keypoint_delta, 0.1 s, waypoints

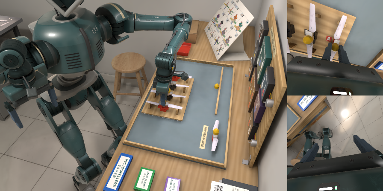R -342 530 554, 0 100 0, -66 0 -75, 110. L 68 739 833, 1 100 1, -25 2 -97, 22. Base. Camera 1589, -2 65 76, 100 3 0

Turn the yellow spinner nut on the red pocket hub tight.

R500500499500500501500500501 L500500501507500520494501478 B500500500
